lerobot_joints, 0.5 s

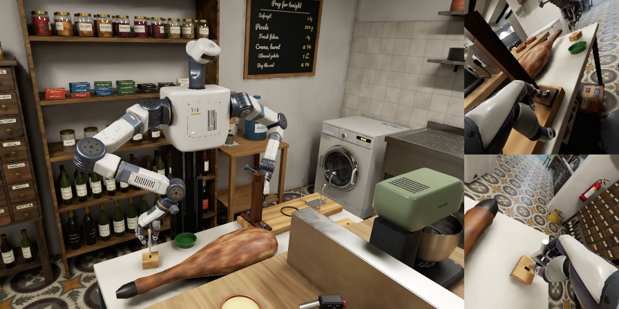R joints 68 55 -106 117 -124 103 -7, 370 -333 104, 0 0 -100, -23 -97 0, 8, tips 17 37 125, 23 60 124, 3 60 125, -12 70 122, -28 72 109. L joints -41 61 -17 127 40 -14 -2, 259 201 60, 8 -26 -96, -75 63 -23, 49, tips 15 -3 124, 15 -91 126, 7 -43 74, -10 -40 66, -21 -39 59. Torso joints 819. Base. Camera 1429 -593 841, -82 46 -34, 49 87 3
{"right_j1.pos": 67.8, "right_j2.pos": 55.3, "right_j3.pos": -106.2, "right_j4.pos": 117.2, "right_j5.pos": -123.5, "right_j6.pos": 103.3, "right_j7.pos": -6.6, "right_grip.pos": 8, "right_thumb_x.pos": 17.1, "right_thumb_y.pos": 36.9, "right_thumb_z.pos": 125.0, "right_index_x.pos": 22.9, "right_index_y.pos": 60.0, "right_index_z.pos": 123.9, "right_middle_x.pos": 3.1, "right_middle_y.pos": 59.6, "right_middle_z.pos": 124.8, "right_ring_x.pos": -12.2, "right_ring_y.pos": 69.7, "right_ring_z.pos": 121.7, "right_little_x.pos": -27.7, "right_little_y.pos": 72.0, "right_little_z.pos": 109.4, "left_j1.pos": -41.2, "left_j2.pos": 60.8, "left_j3.pos": -17.1, "left_j4.pos": 126.9, "left_j5.pos": 39.7, "left_j6.pos": -13.6, "left_j7.pos": -2.2, "left_grip.pos": 51, "left_thumb_x.pos": 15.0, "left_thumb_y.pos": -2.8, "left_thumb_z.pos": 124.4, "left_index_x.pos": 15.2, "left_index_y.pos": -90.6, "left_index_z.pos": 125.5, "left_middle_x.pos": 6.6, "left_middle_y.pos": -43.0, "left_middle_z.pos": 73.9, "left_ring_x.pos": -9.5, "left_ring_y.pos": -40.4, "left_ring_z.pos": 66.0, "left_little_x.pos": -21.5, "left_little_y.pos": -39.4, "left_little_z.pos": 59.3, "t1.pos": 818.7, "forward.pos": 0.0, "left.pos": 0.0, "turn_left.pos": 0.0}

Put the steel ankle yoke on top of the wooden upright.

{"right_j1.pos": 67.8, "right_j2.pos": 55.4, "right_j3.pos": -106.2, "right_j4.pos": 117.2, "right_j5.pos": -123.5, "right_j6.pos": 103.3, "right_j7.pos": -6.6, "right_grip.pos": 0, "right_thumb_x.pos": 19.7, "right_thumb_y.pos": 66.1, "right_thumb_z.pos": 112.3, "right_index_x.pos": 20.6, "right_index_y.pos": 45.9, "right_index_z.pos": 117.7, "right_middle_x.pos": 4.1, "right_middle_y.pos": 48.3, "right_middle_z.pos": 119.5, "right_ring_x.pos": -12.2, "right_ring_y.pos": 69.6, "right_ring_z.pos": 121.8, "right_little_x.pos": -27.6, "right_little_y.pos": 71.9, "right_little_z.pos": 109.4, "left_j1.pos": -35.6, "left_j2.pos": 56.2, "left_j3.pos": -20.0, "left_j4.pos": 126.8, "left_j5.pos": 38.3, "left_j6.pos": -19.1, "left_j7.pos": -2.6, "left_grip.pos": 51, "left_thumb_x.pos": 15.1, "left_thumb_y.pos": -2.6, "left_thumb_z.pos": 124.3, "left_index_x.pos": 15.3, "left_index_y.pos": -90.4, "left_index_z.pos": 125.5, "left_middle_x.pos": 6.6, "left_middle_y.pos": -42.2, "left_middle_z.pos": 73.1, "left_ring_x.pos": -9.6, "left_ring_y.pos": -40.0, "left_ring_z.pos": 65.8, "left_little_x.pos": -21.3, "left_little_y.pos": -39.3, "left_little_z.pos": 58.9, "t1.pos": 818.7, "forward.pos": 0.0, "left.pos": 0.1, "turn_left.pos": 0.0}
